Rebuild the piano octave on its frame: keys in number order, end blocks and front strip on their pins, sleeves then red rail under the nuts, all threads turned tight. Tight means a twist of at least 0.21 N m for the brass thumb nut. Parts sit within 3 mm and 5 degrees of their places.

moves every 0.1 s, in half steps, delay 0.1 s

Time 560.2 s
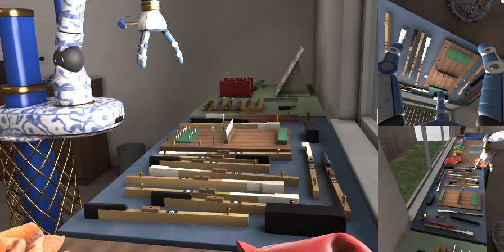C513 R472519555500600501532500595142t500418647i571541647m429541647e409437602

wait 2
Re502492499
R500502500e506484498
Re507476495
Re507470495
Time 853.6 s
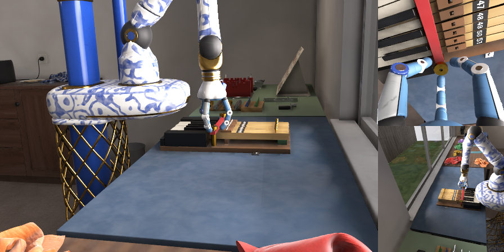C513 R516574556501600501562500422040t500472647i524514647m476514647e506435583

R500500500500382500500
R500498500500382500500
R500498500500382500500
R500500500500382500500
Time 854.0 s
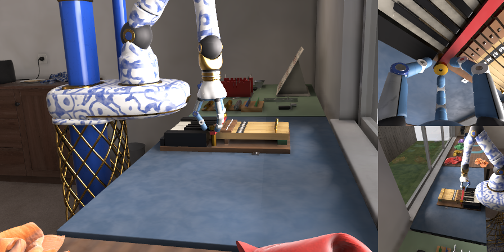C513 R516574556501600501600499497040t500472647i524514647m476514647e502434576

R500500500500382500500
R500500500500384500500e489500485
R500500500500384500500
R500500500500382500500
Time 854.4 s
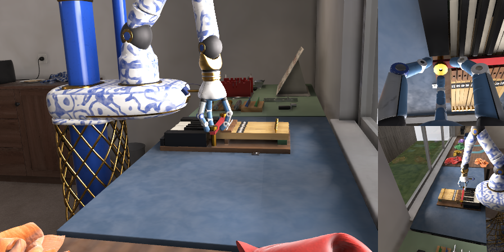C513 R516574556500600501568499573040t500472647i524514647m476514647e498433572

R500500500500382500500
R500500500500384500500t500503499i498499499m502499500
R500500500500384500500t500504499i495497498m504498499
R500500500499382498500t500502500i498499500m501499500
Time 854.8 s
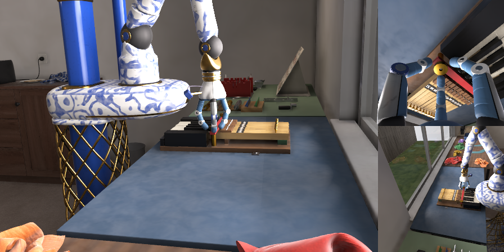C513 R516574556500600501489499599038t500473647i523514647m476514647e495433567

R498500501499382498500t500503499i496498499m503498499
R499500503500388500500t500499500i501501500m500500501
R500498500500426500500
R500498500500470500500t500499501i502501501
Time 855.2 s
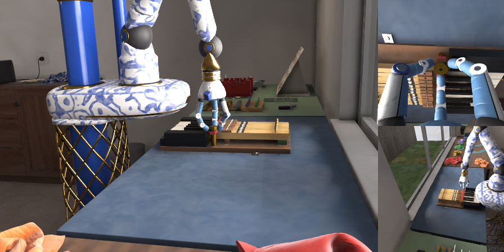C513 R516574556500600501420500560033t500475646i520512646m478512646e492434563

R500500500
hold
hold
hold
Rt500506500i495497500m505497500
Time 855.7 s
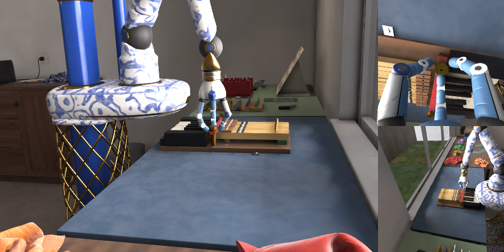C513 R516574556500600501417500555035t500475647i522513647m478513647e491434562

R500500500500504500500
R500500500500510500500t500506500i495497500m506497500
R500500500500524500500t500506500i495497500m506497500
R500500500500560500500t500503499i497498499m503498499
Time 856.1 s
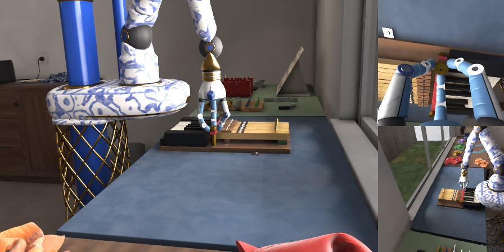C513 R516574556500600501420500559025t500480647i518511647m483510647e491434562

R498500501500598500500t500507496i490495495m508494495
R498500501500616500500t500512494i484492491m513491492
R500500500500620500500t500514493i483491490m515491491
R500498500500620500500
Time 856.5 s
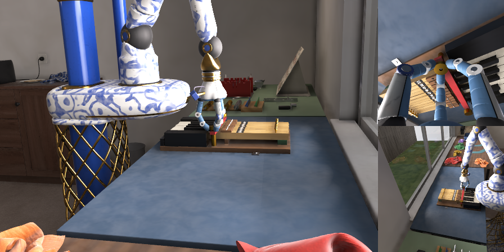C513 R516574556501600501477500597021t500481647i517509646m484508646e494433565

R498498501501620502500
R498498501501620502500e520498526
R498498501500618500500i485491492
R498498501500618500500
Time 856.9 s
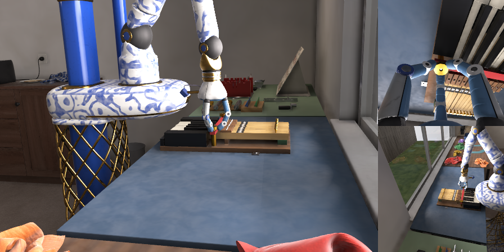C513 R516574555500600501560499580021t500481646i516510646m484508646e497433569

R498498501500618500500
R499498503501620502500
R499498503500620500500
R499498503500620500500
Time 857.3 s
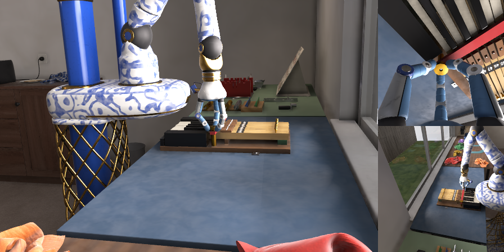C513 R516574555500600501600500506021t500481646i516509646m484508646e501434574

R499498503500618500500e520504533
R501498502500618500500
R501498502500618500500
R501498502500620500500
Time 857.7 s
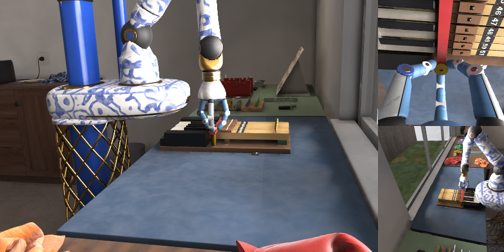C513 R516574556500600500569500428021t500482646i516510646m484508646e505435580

R501498502500620500500
R501498502500618500500i485489491e523512540
R503498501499618498500
R503498501499620498500
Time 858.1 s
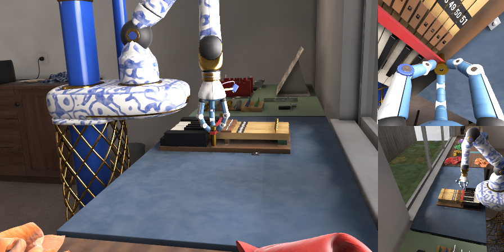C513 R516574556500600501489501401021t500482646i517510646m484508646e510437588

R502498499500620500500
R502498499500620500500
R502498499500618500500i483493491m515492492e522518538
R500498500500620500500i481496491
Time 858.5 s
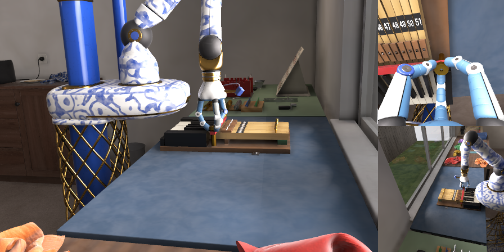C513 R516574556501600501417501444022t500482646i520504646m484510646e514440594

R499498498500620500500i479501491m515490491
R497498499500620500500
R498498501500620500500t500508496i486496494m511491494
R500498500500620500500t500503498i494500498m503495498e514518529
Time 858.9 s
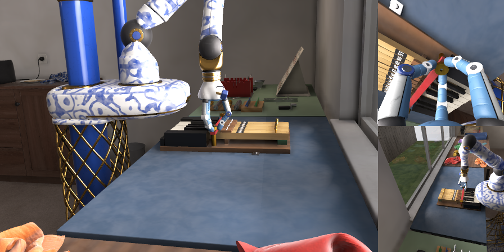C513 R516574556501600501404500527022t500482646i519504646m486514646e518444601

R501498502500612500500t500501500i501499500m498497500
R501498502500574500500t500500499i502501500m496498501
Rt500499500i501501500m496499501
Rt500499499i501502500m496499500
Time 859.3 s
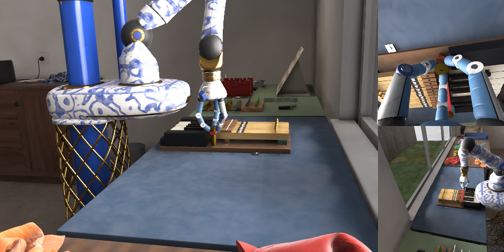C513 R517574556501600501440500580026t500480646i522504646m485514647e520447605

Rt500497500i503503500m494499500
R498498501500498500500t500499500i501501500m496498500
R500498500500482500500t500494500i503505500m494501500
R500500500500462500500i501506500
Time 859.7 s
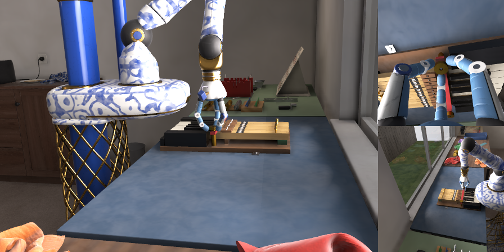C513 R516574556501600501438500579030t500478646i524506646m480512647e520447605

R500500500500430500500i501506500m496502500
R500500500500404500500t500498500i500504500e492488486
R500500500500390500500i500503500
R499500498500388500500
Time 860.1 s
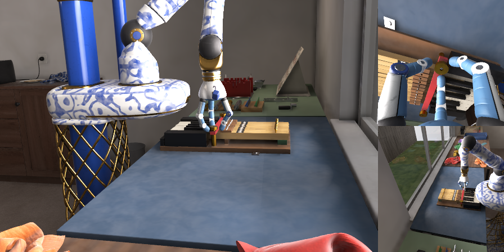C513 R517574556500600501406500534039t500473646i524512646m476514647e518445603

R499498498500388500500
R500498500500388500500
R500500500500388500500e486486478
R500500500500388500500
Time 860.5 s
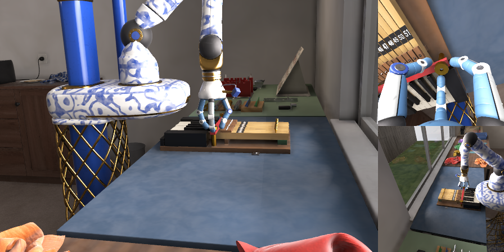C513 R516574556500600501411501455040t500472646i524514646m476514647e515441597

R500500500500388500500
R498500501500388500500t500502500i499499500m502498499
R497500499500388500500i498499500m503498499
R499498498500388500500t500506498i492496497m509495497e481488471
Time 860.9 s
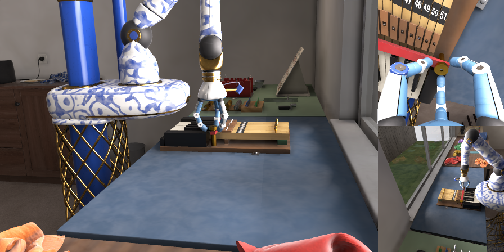C513 R516574556500600500471500404038t500473646i524514646m476514646e512438591

R500498500500386500500t500499500i500501500m500501500
R501500502500392500500t500504499i495497498m505497498
R500500500502430499500t500498502i502501502m497502502
R500500500502472499500t500499501
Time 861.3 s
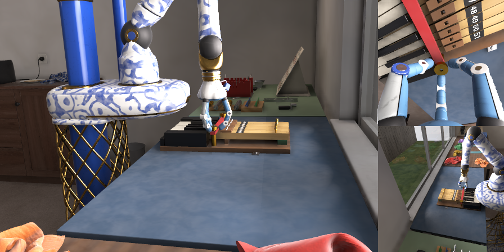C513 R516574556500600500547500412030t500476646i520512645m481511645e507436585

R500500500
hold
Rt500503500i498499500m502499500
Rt500508500i493496500m507496500
R497500499t500512500i489494500m511493500
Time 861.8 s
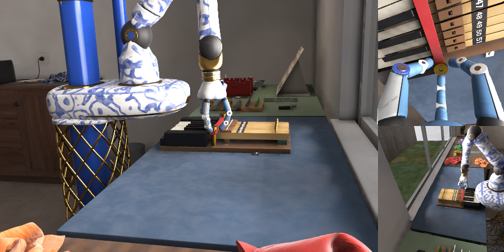C513 R516574556501600501552500414034t500475647i522512647m478513647e506435583

Rt500504499i497498499m503498499
R499500498500504500500t500509495i487493493m512493493
R500500500498522501500t500519488i475486482m524486482
R500500500500544500500t500526484i468482475m531482475
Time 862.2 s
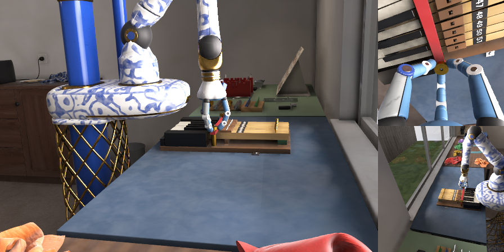C513 R516574556501600501551500414023t500480647i517510647m484510647e506435583

R498498501500556500500m530482477
R500496500500558500500t500524486i468486477m528481478
R500496500500558500500i467488477m526479478
R500496500500558500500i466489477
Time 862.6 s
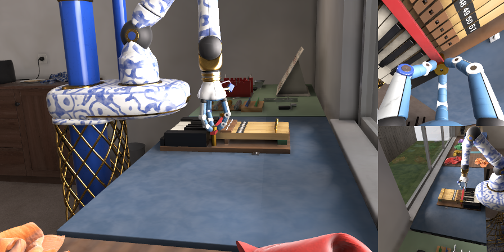C513 R516574556500600501517501402019t500483645i518505645m487512645e509436586

R500496500500560500500m525478478
R500496500500558500500e513508527
R500496500500550500500i465490477m525477478
R499496498500542500500
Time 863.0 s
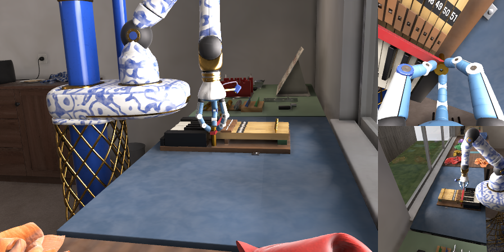C513 R516574556500600501475501403019t500483645i518505645m487512645e511438590

R499496498500538500500i465492477m525476478
R500496500498536501500
R500496500498536501500
R500496500500536500500i464493477m524474478
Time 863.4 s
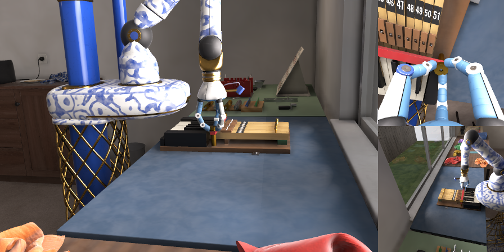C513 R516574556500600501449501414019t500483645i518505645m487512645e513439593

R497496499500536500500
R498496501500536500500
R498496501500538500500t501523487i464495477m524473477
R498496501500538500500
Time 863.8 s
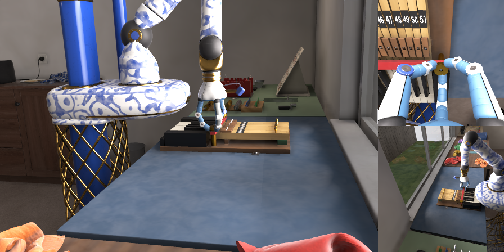C513 R516574556500600501429501430019t500483645i517505645m486512646e514440595

R498496501500538500500
R498496501500536500500t501523486i463496476m524472476
R498496501500536500500
R498496501500538500500
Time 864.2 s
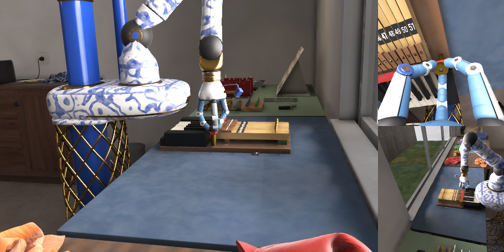C513 R516574556500600501413501451019t500483645i517505645m486512646e515441596

R498496501500538500500t501523487i462497477m523471477
R498496501500536500500
R498496501500526500500t501523487i462498476m522468476
Rt501524486i466492477m520468476
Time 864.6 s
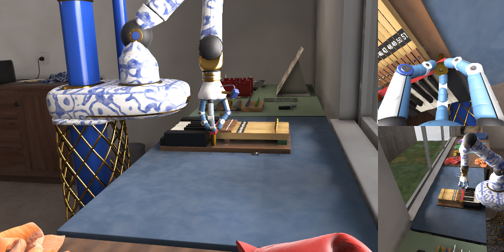C513 R516574556500600501403500474019t500482645i514510645m488513645e516442598

Rt501524486i470487479
Rt501524486i472485479
R504496498498504501500t501525485i489482489m519469477
R500498494498512501500t501526485i498483495m524486483
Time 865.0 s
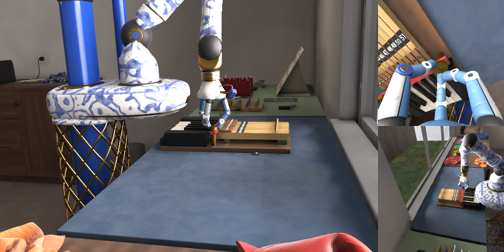C513 R516574557501600502402501478014t500483645i490510633m485499643e516442598

R492498497500520500500t500522488i501489500m523504490
R492498497500526500500i499490498m524504489
R492498497498526501500t500524486i495489495m525502487
R491498495498526501500t500524487i493489494m525501488e506508510
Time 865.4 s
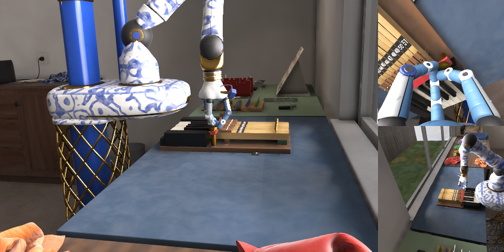C513 R517574557501600501400501491007t500487645i492503634m491489638e516443600

R491498495498526501500t500520490i498491499m520504493
R491500493499526503500t500515494i504495503m514507498
R491502493501528502500t500512495i508497505m511509500
R491502493500528500500t500510495i510498506m508511501
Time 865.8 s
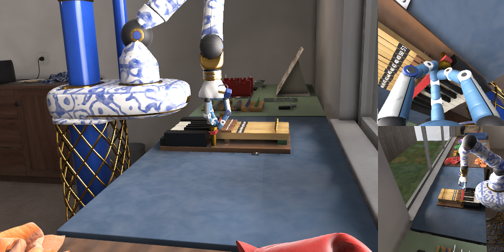C513 R517574557501600501400501509008t500487648i492503636m491490641e517444602

R492502490498526501500t500508496i512499507m506512502
R492504490499526503500t500507496i513500507m504512502
R492504490499528503500t500506497i511503507m501508502
R492504490498528501500t500502498i514505508m498509503
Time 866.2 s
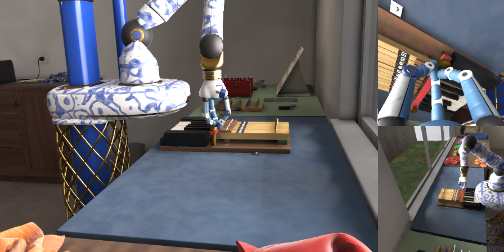C513 R517573557501600502404500527007t500486648i493504637m491491642e518444603

R491504489498526501500t500493499i522510509m490513504
R490504491499512503500t500487499i529512509m484516504
R491506495499498503500t500487499i531513510m485516503
R495506498498492501500i533514509m491516501
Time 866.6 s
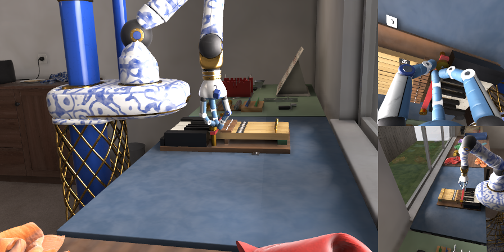C513 R517573556501600501409500542014t500479647i499506638m482501645e518445603

Rt500497500i534514510m497509501
Ri536514510m500505500
Ri537514510
Rt500499500i539514509m499500500
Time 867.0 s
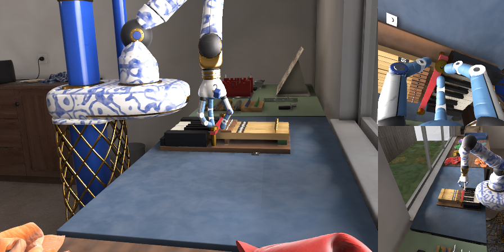C513 R517573556501600501408501539034t500471647i512510639m474515647e518444603

R498506496t500496500i542517508m497502500
R498502496i526511505
R500488500i491498500
R498484501i480492499
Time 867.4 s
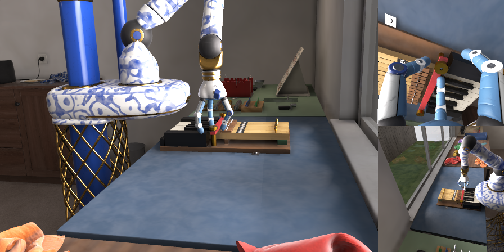C513 R516573556500600501408500539064t500468647i550525648m472516647e518444603

R500484500i481493498
R500484500i489496498
R500488500i495498499
R500492500
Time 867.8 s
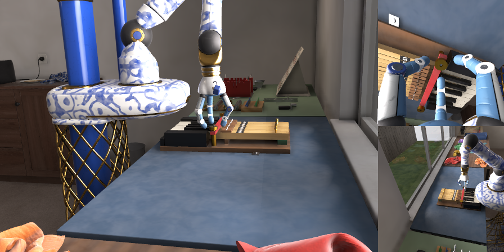C513 R516570556501600501408500539051t500467647i531518647m471517647e516442604

hold
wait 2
Rt500502500i499499500m501499500
Rt500508498i492495498m508495498
R502500499501500502500t500503500i498499500m502499500
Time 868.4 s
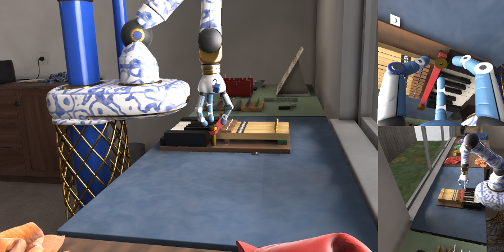C513 R516569556501600501408500539050t500467647i529517647m471517647e515441605

R502504499t500506498i494496498m506496498
R500512500t500499501i501501501m499501501
R498520501t500499500
R498520501i502501501m498501501
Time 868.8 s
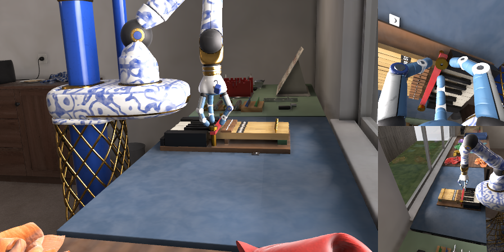C513 R517570556500600501408499539038t500473646i523513646m477513646e516443604

R500514500
R500510500
hold
hold
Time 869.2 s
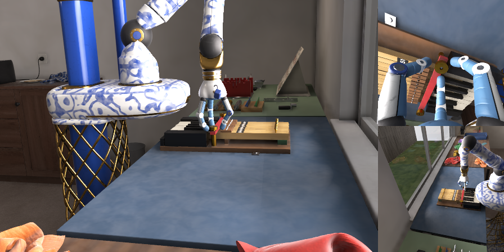C513 R516574556500600501408499539042t500471646i525514647m475514647e518445603

R500500500
hold
hold
R499500498500480500500i499500500m501500500
R499500498500458500500t500503499i495497498m505497498e498496494
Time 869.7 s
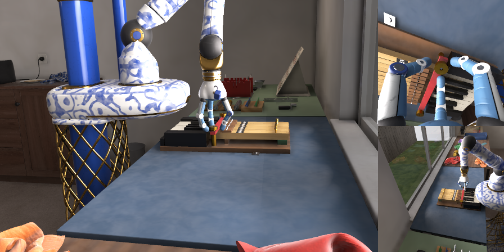C513 R516574556500600501407499538042t500471646i525514647m475514647e518445603

R500500500500434500500t500501500i499500500m501500500
R500500500500416500500t500504499i495497498m505497498
R500500500500408500500t500500501i500500501m500500501
R499498498500406500500t500504499i495497498m505497498e487486479
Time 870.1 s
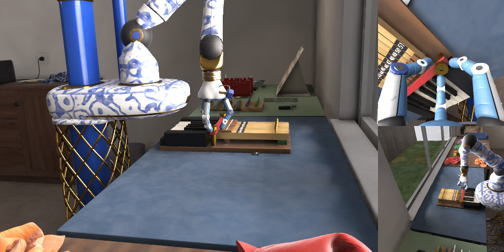C513 R516574556500600501401500487035t500473646i522513646m478513646e517443600

R500498500500404500500t500511496i486492494m514492494
R500500500500412500500t500501500i499499500m501499500
R498500501502444499500t500505499i493496498m507496498
R500500500502478499500t500494503i506503503m494505503
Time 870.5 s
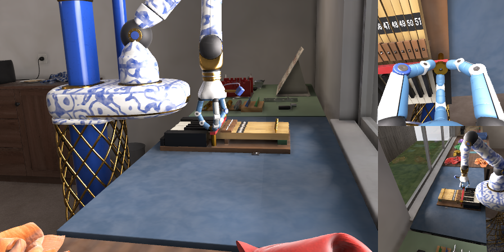C513 R516574556500600500428500431025t500478645i517511645m482509644e514440595

Rt500496502i506503503m494505503
Rt500495502i508504503m493506503
Rt500502500i499499501m501500501
Rt500509500i491495500m509495500
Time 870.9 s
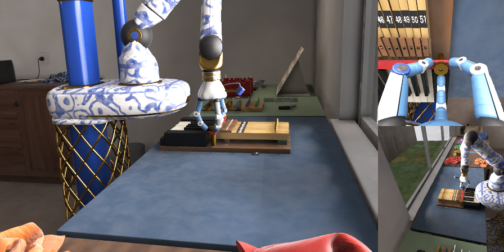C513 R516574556500600501431501428037t500474647i523513647m477514647e514440594

Rt500513500i488493499m512493499
R500498500t500503499i494497498m505497498
R500498500500502500500t500511494i486492491m514492491
R500500500500504500500t500520487i474485481m525485481
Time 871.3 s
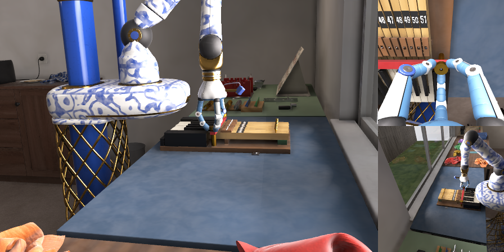C513 R516574556500600501431501428023t500480648i517510648m483510648e513440594

R500500500500508500500t500526483i468481474m531481475
R500498500500512500500t500525485i469482476
R498496501500516500500m530482477
R498496501500520500500i470484477
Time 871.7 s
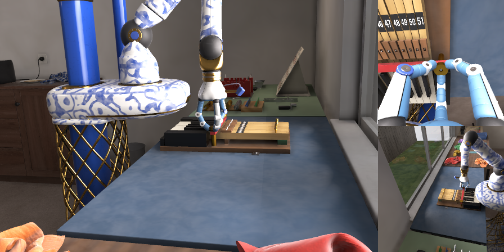C513 R517574556500600501426501433020t500482645i516508646m484510646e514440594

R498496501500524500500i469485477
R500496500498526501500
R500496500498528501500t500518490i473490483m522483483e505506517
R500496500500528500500t500516492i475493486m519483486
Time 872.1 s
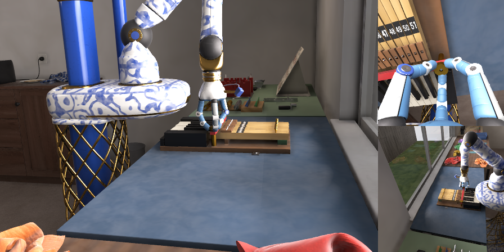C513 R516574556500600500416500447019t500483645i517506646m486512646e515441596

R498496501500526500500t500517492i473493485m520481485
R498496501500526500500t500519490i470492482m522478482
R500496500500526500500t500522487i466491478m524476478
R500496500500518500500t500523486i464492476m525474477
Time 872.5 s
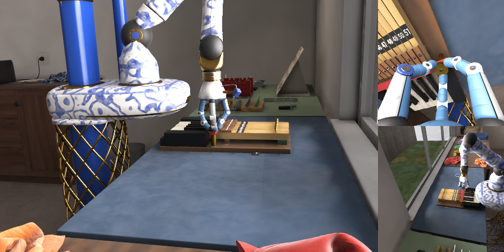C513 R516574556500600501407500463020t500483645i518504646m488513645e516442598

Ri464493476m524473477
Ri464495477m523472477
R498496501
R498496501500502500500i463496477m523471477
R498496501500512500500m523470476
R498496501500522500500
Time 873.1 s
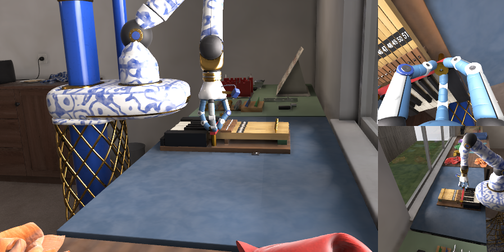C513 R517574556500600501405500468019t500483645i517503645m488514645e516442598

R498496501500528500500t501523487i463498477m522469476
R498496501500528500500
R498496501500528500500t501523487i462500477m520466476
R498496501500530500500t501523487i462502477
